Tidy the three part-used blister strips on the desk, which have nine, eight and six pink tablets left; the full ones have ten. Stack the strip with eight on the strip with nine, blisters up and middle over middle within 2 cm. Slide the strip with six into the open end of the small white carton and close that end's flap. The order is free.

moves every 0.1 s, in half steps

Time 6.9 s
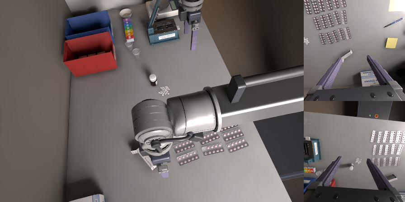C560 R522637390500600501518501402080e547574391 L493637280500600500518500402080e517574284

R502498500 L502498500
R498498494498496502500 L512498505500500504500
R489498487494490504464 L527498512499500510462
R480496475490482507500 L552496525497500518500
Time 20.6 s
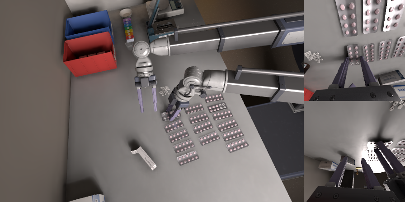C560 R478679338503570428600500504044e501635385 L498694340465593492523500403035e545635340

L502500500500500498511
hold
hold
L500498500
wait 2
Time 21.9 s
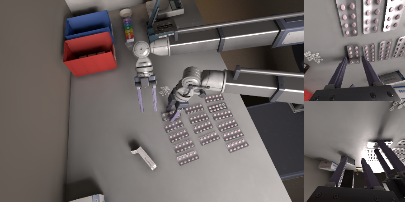C560 R478679338503570428600500504044e501635385 L498694340466594492523500403046e544635340

L504488500497500514500
L514480501495500520500
L530478504495500522497
L563482508497500516500
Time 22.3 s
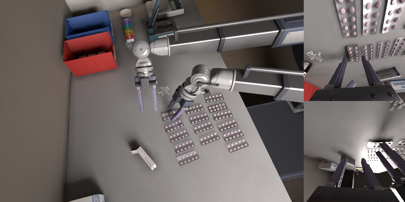C560 R478679338503570428600500504044e501635385 L501691341455589489524500403046e553635342

L589490510499500508500
L603494514498498504496
L609496515
L609498515
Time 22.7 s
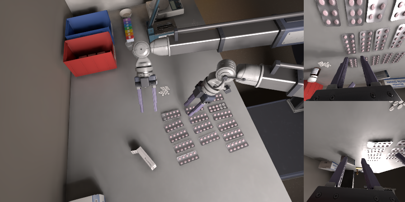C560 R478679338503570428600500504044e501635385 L521690343452587488524500403039e575635344

L609498515
L609498515500500502500
L605498513
L589500510
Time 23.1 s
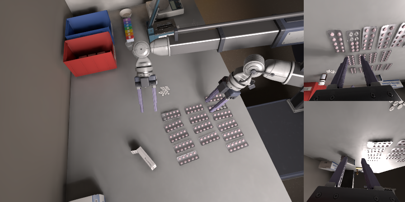C560 R478679338503570428600500504044e501635385 L543689347451586488524500403039e597635345

L565500508
L536500504
hold
hold
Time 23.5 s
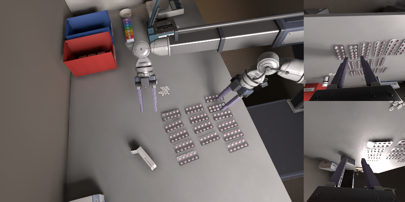C560 R478679338503570428600500504044e501635385 L552689348451586488524500403039e605635345

L500500500
hold
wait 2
L504502502500500498500
L506506502502500494477
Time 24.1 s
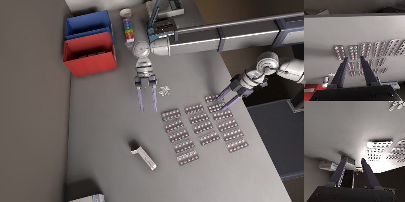C560 R478679338503570428600500504044e501635385 L552690348452587488524500403039e605635345

L510510503503500490500
L514514505503500488500
L516514505503502486500
L516512505503502486500
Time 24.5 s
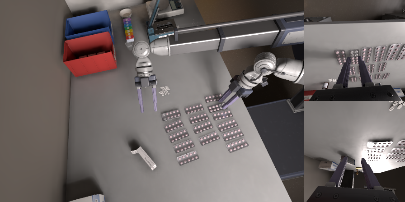C560 R478679338503570428600500504044e501635385 L555692349460591490524500403018e603635345

L510508503
L506504502502500496500
hold
L502502500500500498500
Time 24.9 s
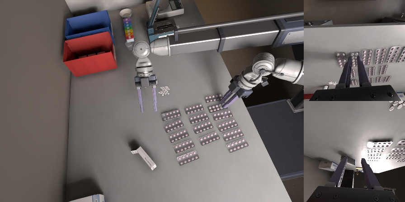C560 R478679338503570428600500504044e501635385 L556693349463593491524500403016e602635345

L500508500501500492500
L500512500503500484500
L500510498503500486500
L504506500501500492500
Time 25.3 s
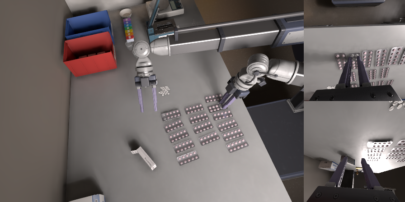C560 R478679338503570428600500504044e501635385 L556695349471596493523500403016e597635344

L512504505
L523504511
L531504514
L531504514
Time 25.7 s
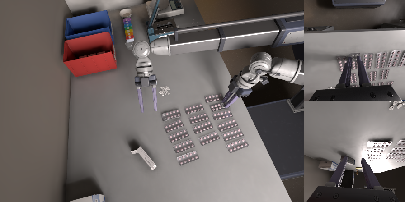C560 R478679338503570428600500504044e501635385 L559695351471596493524500403016e599635345

L521502511
L512500505500500502527
L508496503498500506500
L508492501499500510500
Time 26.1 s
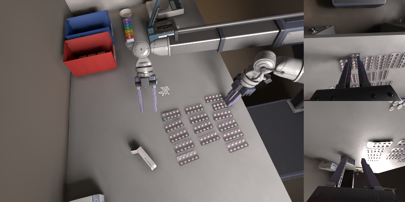C560 R478679338503570428600500504044e501635385 L561695352468595492524500403016e603635346

L506492502499500508500
hold
L500498500
hold
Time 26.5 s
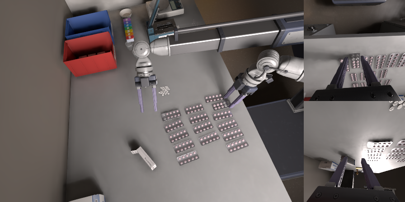C560 R478679338503570428600500504044e501635385 L562694352466594492524500403040e606635347

hold
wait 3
L502500498
L502502498500500498500
L500504498502502494500
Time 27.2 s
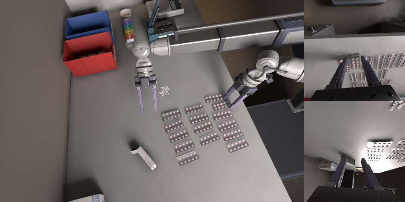C560 R478679338503570428600500504044e501635385 L562694352467594492524500403043e605635346

L500508498503502490500
L500508500503500488500
L500508500503500488500
L502506500501500490500
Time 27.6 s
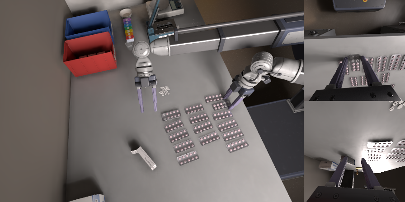C560 R478679338503569428600500504044e501635385 L562696352475597494523500403042e601635346

L502502498502500494500
hold
hold
L502502500500500500497
hold
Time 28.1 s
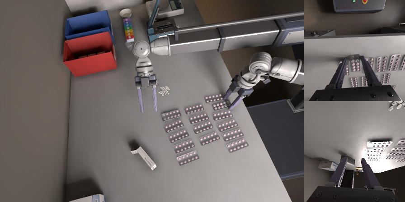C560 R478679338503569428600500504044e501635385 L562696352477597495523500403043e599635345

L502502500500500498497
hold
L502502498500500498497
L502502498500500500497
L502502498500500498497
L502502500500500498497
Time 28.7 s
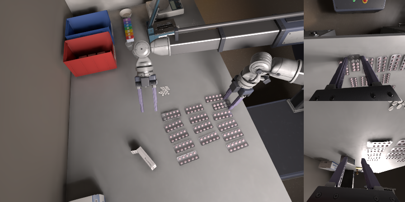C560 R478679338503569428600500504044e501635385 L562696352476597494523500403042e599635345

L502502500500500498497
L502502500500500498497
L502502500500500498497
L502502500500500498497
L502502500500500498497
L502502500500500498497
L502502500500500498497
L502502500500500498497
L502502500500500498497
L502502500500500498497
L502502500500500498497
L502502500500500498497
L502502500500500498497
L502502500500500498497
L502502500500500498497
L502502500500500498497
L502502500500500498497
L502502500500500498497
L502502500500500498497
L502502500500500498497
L502502500500500498497
L502502500500500498497
L502502500500500498497
L502502500500500498497
L502502500500500498497
L502502500500500498497
L502502500500500498497
L502502500500500498497
L502502500500500498497
L502502500500500498497
L502502500500500498497
L502502500500500498497
L502502500500500498497
L502502500500500498497
L502502500500500498497
L502502500500500498497
L502502500500500498497
L502502500500500498497
L502502500500500498497
L502502500500500498497
L502502500500500498497
L502502500500500498497
R498500496500498500500 L500500498500500500497
R499500482498492502500 L494498496498500506497
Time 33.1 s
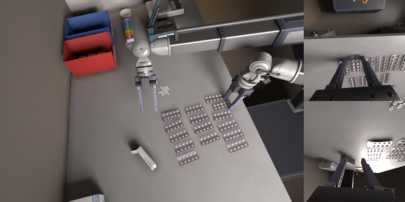C560 R478679338503569428600500505044e501635385 L562696352476597494523500403042e600635345

R498500464498486504500 L484492495497500512497
R496498438498476506500 L469482492494500524497
R497496418499468508500 L459472491494500532497
R498494410497464510500 L459468485500496532500
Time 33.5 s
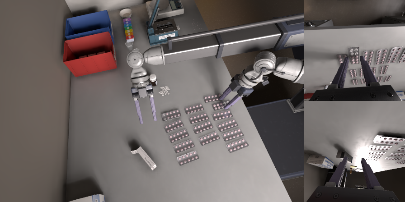C560 R478679326511569428598504520044e495636375 L557693351462592491523500403036e603636346

R498496410497464512500 L457472479508492528497
R496498410497464512500 L454480473517486521500
R498498408497464510500 L454486469527484514497
R498500408497464510500 L454488467531482510500
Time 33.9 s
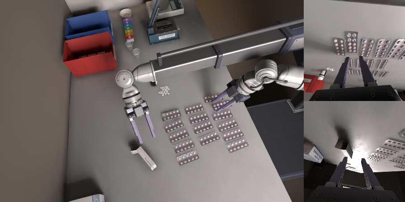C560 R477679305526569432587514547044e486635356 L546689345448586499532518407030e603635339

R498500412497464510500 L454486465533482510497
R497500426499470508500 L452482467533482512500
R498500444498478506500 L454478465533482512497
R500498470498488504500 L454478467533482510500
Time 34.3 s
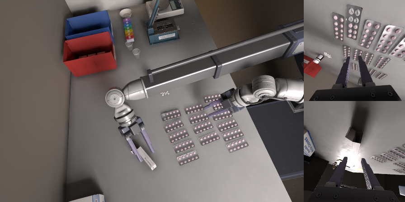C560 R476679291535570437575519563044e479635339 L536686337442580511541541419024e598635328

L454476467533482510497
L452472467533482510500
R500498502 L454470465531482510497
L454468465531482510500
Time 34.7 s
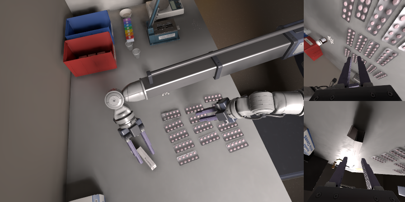C560 R477679291535570438575519564044e478635338 L526681330434572521547561436018e593635317

L456468469531482510497
L466474476525486508500
L477480483514490505497
R502498500 L489488491506496504500
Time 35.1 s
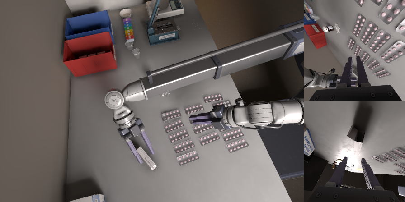C560 R476679291535570438575519563044e478635338 L519676325429565525549572451012e589635311

L498494498502498502497
hold
L502498502500500500497
hold
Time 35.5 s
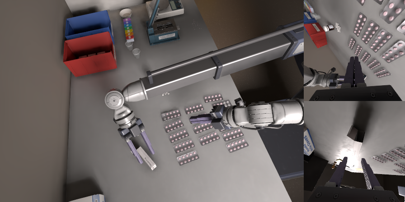C560 R477679291535570438575519563044e478635338 L519676325428565525549573452001e589635310

L500498500500500500497
hold
hold
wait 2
R501496518500506498500 L508504507494504498500
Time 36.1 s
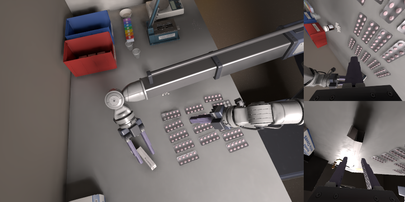C560 R477679291535570438575519563044e478635338 L519676325428565525549573452000e589635310

R502496538502516496500 L519510515486508497540
R504494566502526494500 L534518524478512493540
R505494582501532492500 L544524529471516492540
R504494594503536490500 L548526535467518490538
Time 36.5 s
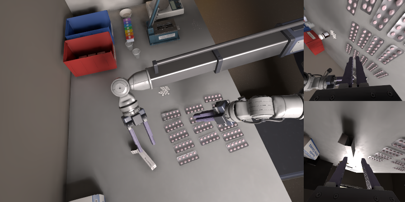C560 R477679303528569433585515551044e484635351 L525680330433571521547563438012e592635316

R504496592503538488500 L548524535467518490500
R504498592503538488500 L548524535467518490500
R504498592503536490500 L546520533467518490500
R504498592503536490500 L546518533467518490500
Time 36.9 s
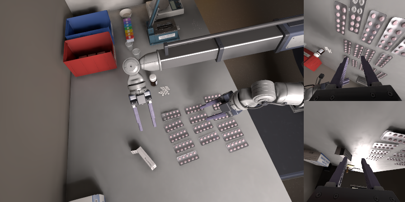C560 R477679322515569429596507526044e493635370 L535685337440579511541543420041e597635326

R504500588503536490500 L546516533467518490500
R505500572501528492500 L548514535467518490500
R503500552502520494500 L548510535467518490500
R502500526 L546508533467518490500
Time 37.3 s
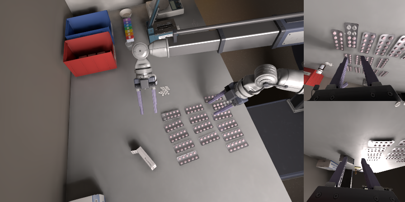C560 R478679337504569428600500506044e500635384 L544688344446584499532520407041e602635337

R501500508502504500500 L544506531467516490500
L534502524476512494500
R500498498500500500500 L523500517486508495500
L512500507494506496500
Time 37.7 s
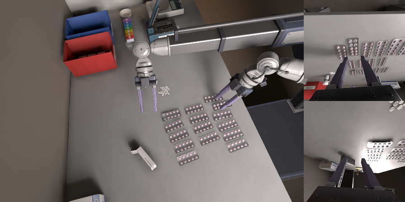C560 R478679338503569428600500504044e501635385 L551689349449586489525502403041e606635346

hold
R502498500 L500498500500500500500
L500498500
hold
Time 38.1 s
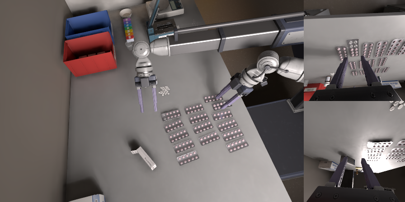C560 R478679338503569428600500504044e501635385 L552689350450586488523500403041e606635346

R500498500
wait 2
L510504501502500496500
L520510505501500490500
L532516506503500484500
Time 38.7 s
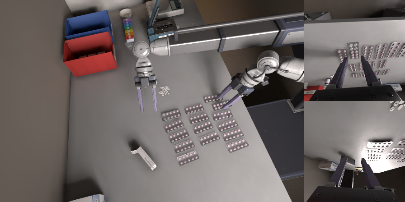C560 R478679338503569428600500504044e501635385 L554690350453588489523500403041e606635346

L541520507505500480500
L534518506505500480500
L522514505505500482500
L512512503505500484500
